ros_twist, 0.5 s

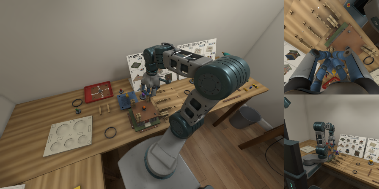R 392 -126 184, 1 0 -100, 17 99 0, 14, tips 0 -16 158, 17 0 158, 0 16 158, -17 0 158. Base. Camera 9 128 706, 57 -30 -76, -46 -89 0

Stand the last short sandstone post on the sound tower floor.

twist: {linear: {x: -0.105, y: -0.070, z: -0.059}, angular: {x: 0.00, y: 0.01, z: -0.61}}
gripper: {position: 0.000}
thumb: {thumb_x: 0.000, thumb_y: 0.007, thumb_z: -0.003}
index: {index_x: -0.003, index_y: 0.000, index_z: -0.004}
middle: {middle_x: 0.000, middle_y: -0.008, middle_z: -0.004}
ring: {ring_x: 0.002, ring_y: 0.000, ring_z: -0.004}
cmd_vel: {linear: {x: 0.000, y: 0.000}, angular: {z: 0.000}}
